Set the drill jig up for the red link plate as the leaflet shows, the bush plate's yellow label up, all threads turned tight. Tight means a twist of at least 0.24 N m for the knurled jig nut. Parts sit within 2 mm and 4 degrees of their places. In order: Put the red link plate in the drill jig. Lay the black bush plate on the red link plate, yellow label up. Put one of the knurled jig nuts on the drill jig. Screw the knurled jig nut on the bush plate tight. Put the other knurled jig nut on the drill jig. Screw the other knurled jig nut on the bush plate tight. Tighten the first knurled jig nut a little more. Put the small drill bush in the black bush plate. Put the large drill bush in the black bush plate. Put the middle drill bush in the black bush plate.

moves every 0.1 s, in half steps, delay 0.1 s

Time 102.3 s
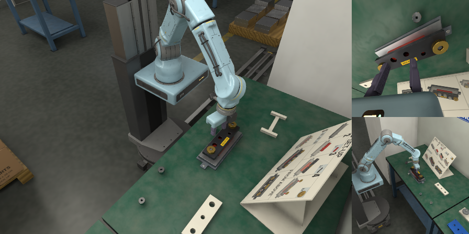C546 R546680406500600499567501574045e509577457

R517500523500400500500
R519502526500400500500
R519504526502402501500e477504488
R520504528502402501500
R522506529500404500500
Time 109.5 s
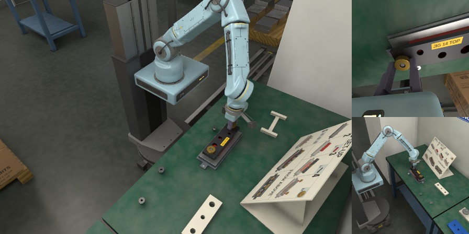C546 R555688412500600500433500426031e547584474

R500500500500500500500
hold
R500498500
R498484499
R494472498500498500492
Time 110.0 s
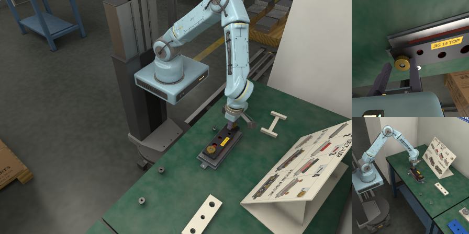C546 R555688412500600500433500426041e547584474

R483474505500494500500e476478507
R470486513500486500500
R448504522500470500500
R435522528500460500500
R445530523502468501500
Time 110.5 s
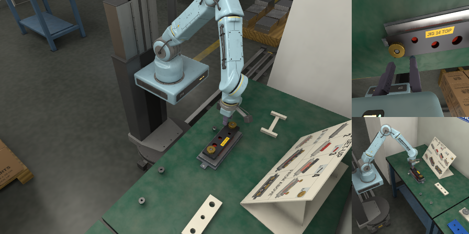C546 R546685416500600500446500416033e538577474

R467528514502480501500
R485520507500490500500
R495508502
R500502500
hold
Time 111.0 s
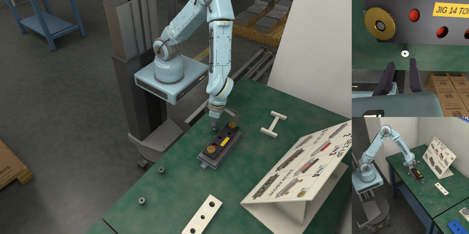C546 R540690418500600500458500409033e536577472

hold
hold
R500512500
R502524501
R502532501
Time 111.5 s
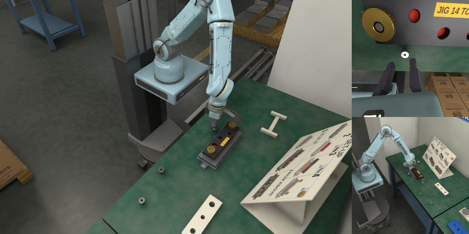C546 R540693418500600500458500409033e537579470

R502534501
R501528503
R502520505
hold
hold
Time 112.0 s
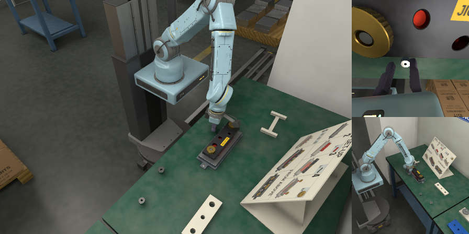C546 R541699419500600500458500409033e538582467

R500500500
R500500500500500500467
hold
hold
hold
hold
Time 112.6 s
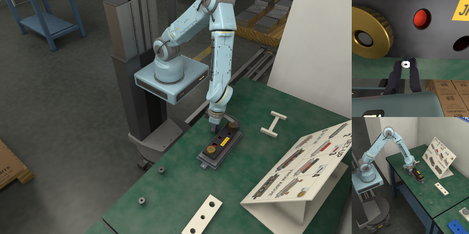C546 R540699419500600500458500409018e538582467

hold
hold
hold
R500478500
R500454500500498500500
R503434497500486500500
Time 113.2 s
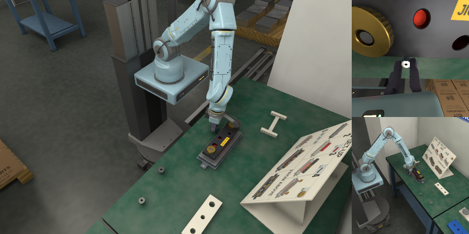C546 R540696419500600500458500409018e537580470

R510426491500468500500
R523432476502440501500
R537448462502416501500
R547466451502406501500
R550480450500408500500
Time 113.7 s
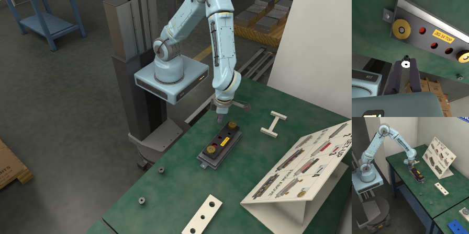C546 R547679413500600500510500400017e531575472

R546496455500426500500
R534510465501450498500
R519516481501474498500
R505516493
R500512500
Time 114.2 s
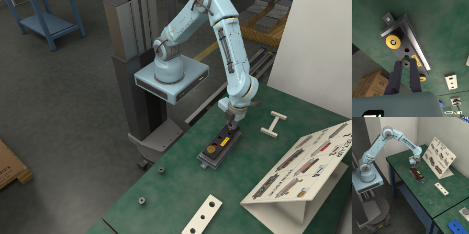C546 R556679404500600500557500418018e532580465

R499508502
R500504500
R500502500
R500502500
hold
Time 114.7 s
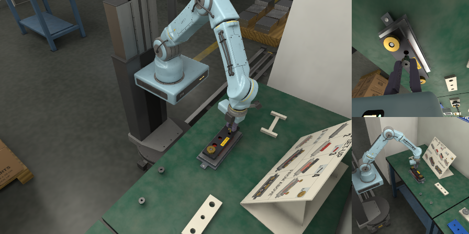C546 R555681404500600500557500418018e533581464

hold
R500500500
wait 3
R499512502
R499522504
R499526502
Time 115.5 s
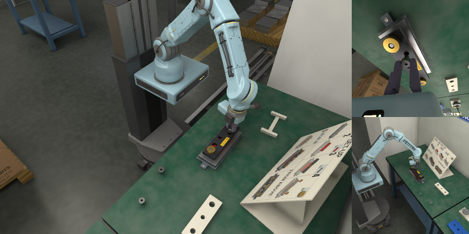C546 R555684404500600500557500417018e533582464

R499524502
R499524502
R500520500
R500510500
hold
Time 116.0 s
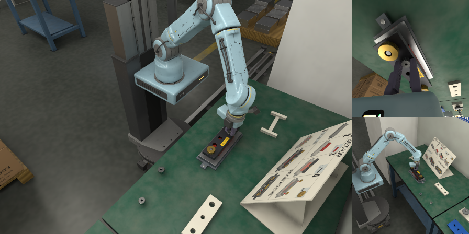C546 R555689404500600500556500417018e534584462

hold
R500504500500500500511
hold
hold
hold
R500492500
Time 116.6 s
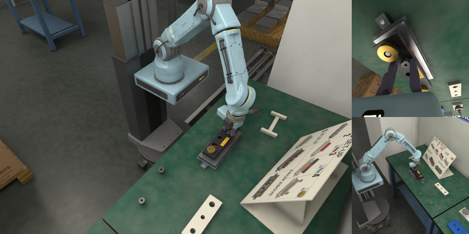C546 R555689404500600500556500417029e534584462

R501478496
R493470491500498500510
R474468484
R449474471e464490489
R425484459e453494477
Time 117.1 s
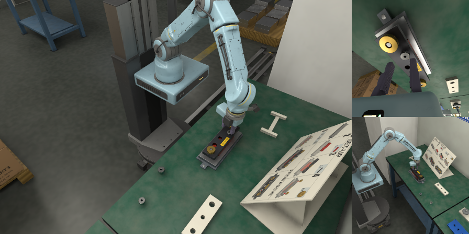C546 R553684403500600500557500418039e532582463

R411492452
R408498453
R408504453
R409508451
R409510451
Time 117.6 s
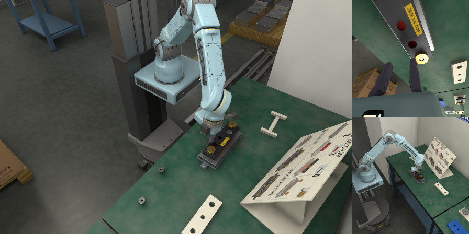C546 R527682388500600500557500418039e517583453

R407510450
R407512452
R408516453
R410518453
R417520454
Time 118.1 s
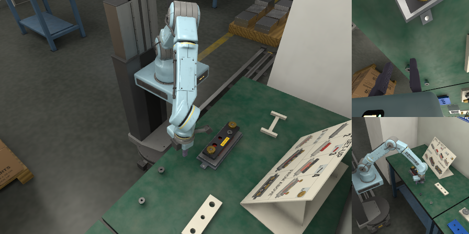C546 R502685375500600500557500418039e504591442

R430520463
R450518474
R473514486
R489508494
hold
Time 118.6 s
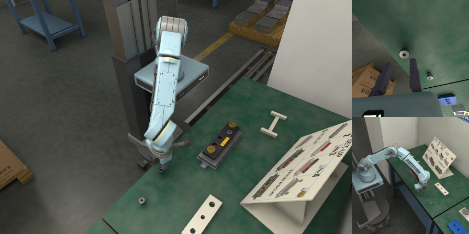C546 R488690367500600500557500418039e498597437

R500500500
hold
hold
R499512502
R497524501
R497534501
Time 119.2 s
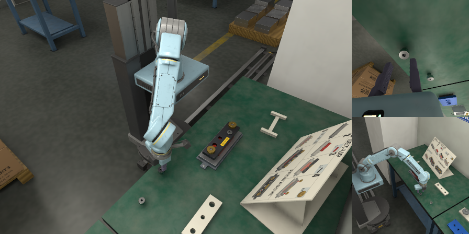C546 R487692367500600500557500418039e497597436

R499534502
R499528502
R497518503
R497510503
R499502502500498500500
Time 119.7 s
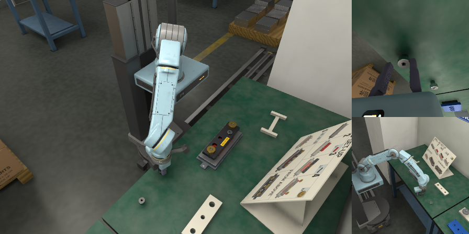C546 R487699368500600500557500418039e497601434

hold
R500500500500500500461
hold
hold
hold
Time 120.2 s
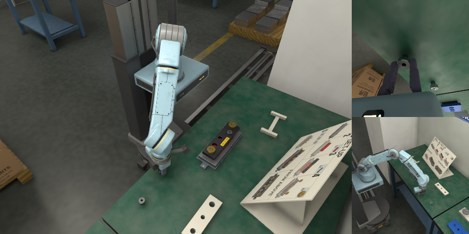C546 R487699368500600500557500418025e497601434

hold
hold
hold
hold
R506486502
R513472505
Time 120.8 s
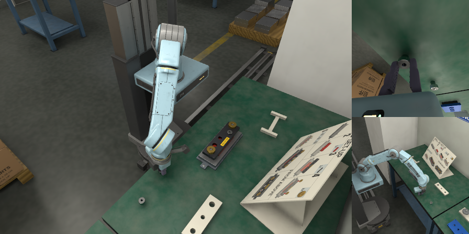C546 R487698368500600500558500418025e497600434

R533462514
R555458524
R576454531
R585456534
R589458536e540464542
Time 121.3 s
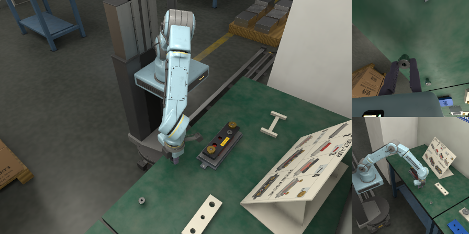C546 R503687375500600500557500418025e507591443

R590462538e538466541
R590464538
R593468537
R591474536
R585484536
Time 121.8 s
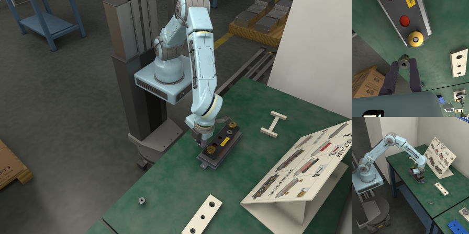C546 R526678384500600500558500418025e516584452

R567500528
R543516517
R519522507
R506516502
R500510500
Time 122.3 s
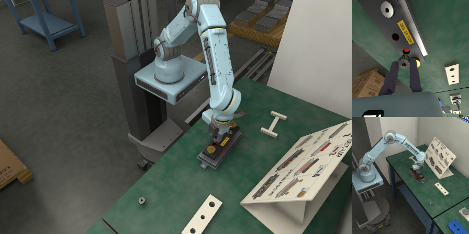C546 R539680390500600500558500418025e524584456

R500508500
R500506500
hold
hold
R500500500
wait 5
R500512500
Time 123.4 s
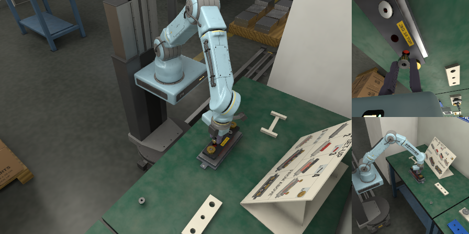C546 R539682390500600500558500418025e524584455

R501524498
R501526498
R500524500
R498520499
R500518500
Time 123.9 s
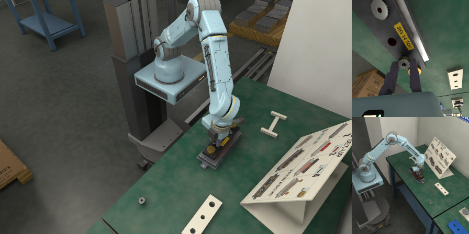C546 R539688390500600500558500418025e525587452

R500510500
R500504500
hold
hold
R500504500500500500510
hold
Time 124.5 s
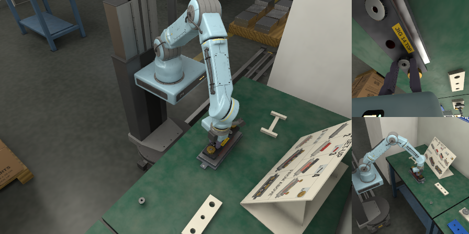C546 R539689390500600500558500418025e525588452

hold
hold
R500492500
R501478498
R491468488500496500500
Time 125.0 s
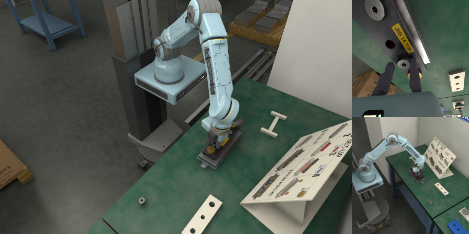C546 R539687389500600500557500418035e525587453

R473468475500490500500
R446474460500482500500
R427484449500472500500
R415494440500464500500
R412500437500460500500
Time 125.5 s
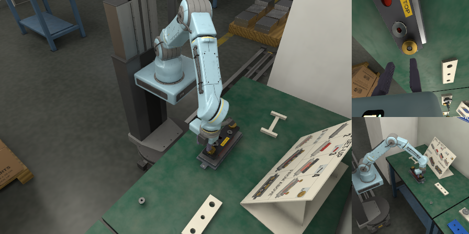C546 R523682378500600500574500432035e514588447

R412504437500456500500
R413508435500452500500
R414508436500452500500
R412510437500454500500
R412514437500454500500
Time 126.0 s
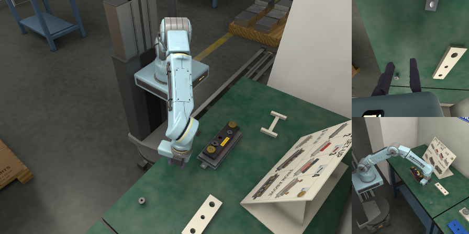C546 R499683360500600500596500470035e498600435

R413516435500456500500
R416516438500462500500
R426516446501468498500
R434518451498474499500
R449520463498484499500
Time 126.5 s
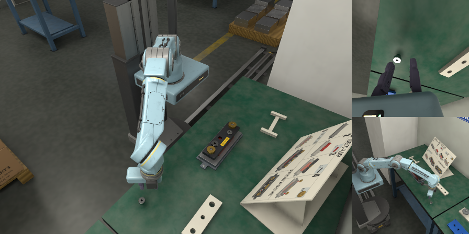C546 R477688344500600500600500504035e484622424

R468516476500490500500
R485510488
R497506497
hold
R501500498
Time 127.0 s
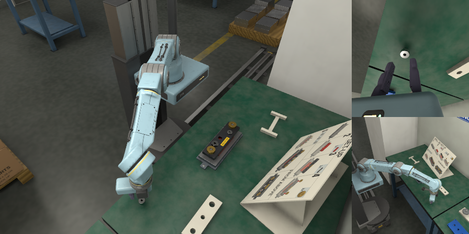C546 R473690341500600500600500509035e481630421

hold
hold
R500520500
R498540499
R496544501
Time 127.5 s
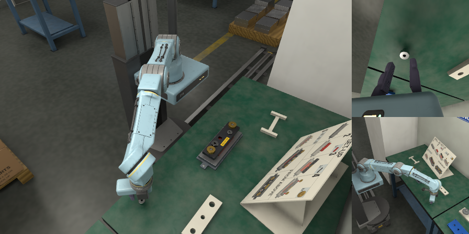C546 R473694341500600500600500509035e481632421

R494532500
R496518501
hold
hold
R501498498500500500465
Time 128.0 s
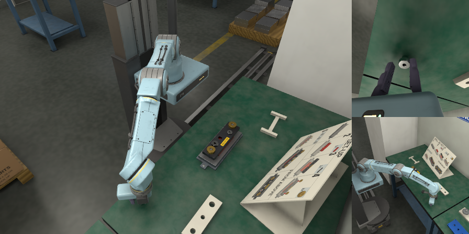C546 R472699341500600500600500509035e480634421

hold
hold
hold
hold
hold
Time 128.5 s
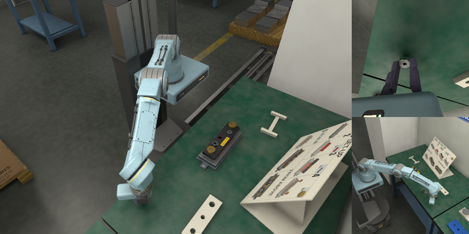C546 R472699341500600500600500509022e481634421

hold
hold
R505488504
R511476510
R531468526
R549470541
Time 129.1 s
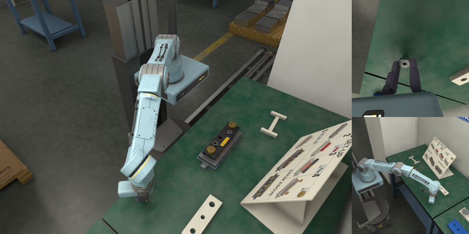C546 R475695343500600500600500509022e482626423

R566466553e527400537
R576468561
R581468565
R583470565
R581472565
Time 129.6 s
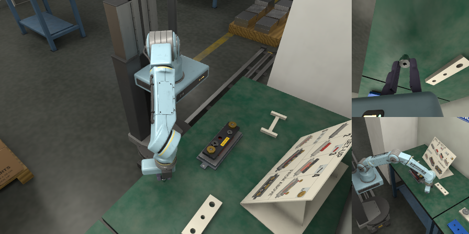C546 R496686360500600500600500509022e492601434

R583474565
R583474565
R581476565
R581480565
R582480567500500500500
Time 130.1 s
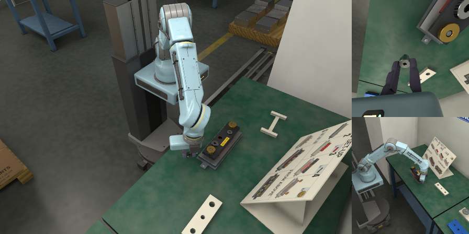C546 R518680378500600500600500509022e504586446

R582480567
R583484565
R582490563
R576494561
R561506549
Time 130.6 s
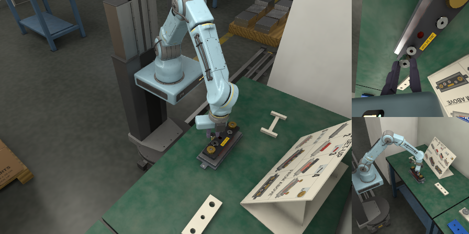C546 R539677395500600500600500508022e513580456

R540516531
R520520516
R507516505
R500512500
R500508500
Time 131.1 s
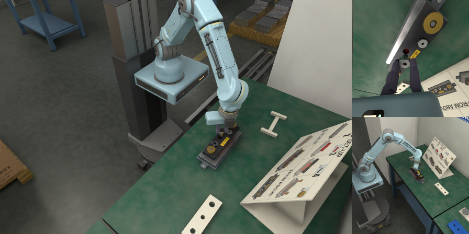C546 R547681401500600500600500509022e518579458

R500504500
R500502500
R498502499
hold
hold
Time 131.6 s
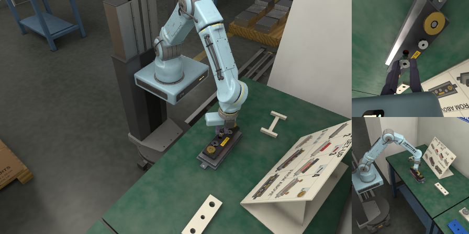C546 R546682401500600500600500509022e518580458

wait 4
R502512501
R501522503
R499526502
R500522500
R500520500
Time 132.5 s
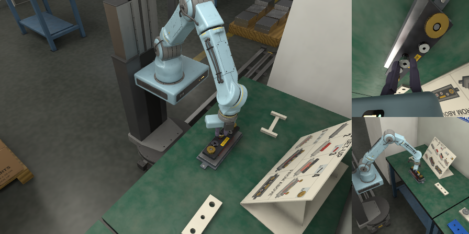C546 R547685401500600500600500509022e519581456

R500520500
Re494506492
R500504500
hold
hold
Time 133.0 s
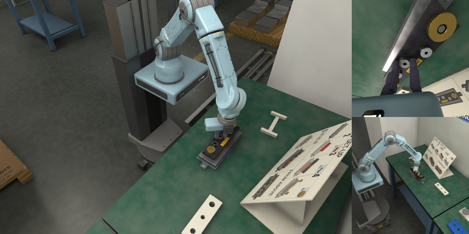C546 R546689401500600500600500509022e519583454

R500502500500500500510
hold
hold
hold
R502494501
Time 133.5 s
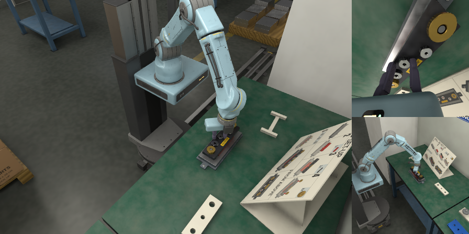C546 R547689401500600500600500509032e519583454

R504482501
R500462506500500500528
R491444518
R485434531
R480434538
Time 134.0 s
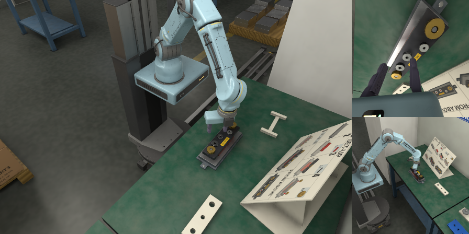C546 R545678405500600500600500509060e516576462

R481442536
R486458529
R492478516
R495492507
hold
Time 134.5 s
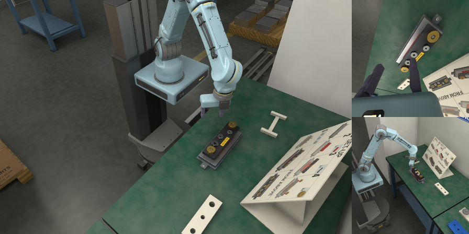C546 R542668411500600500600500509060e512569470

hold
hold
hold
hold
hold
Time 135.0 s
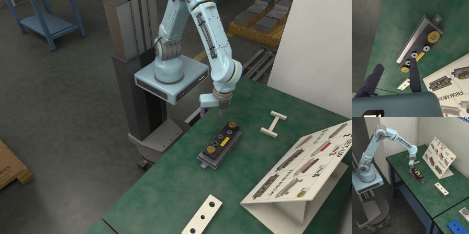C546 R542668411500600500600500509060e512569470

hold
hold
hold
hold
hold
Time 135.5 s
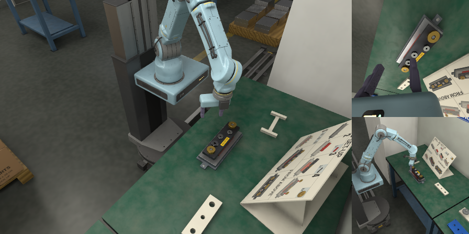C546 R542668411500600500600500509060e512569470

done
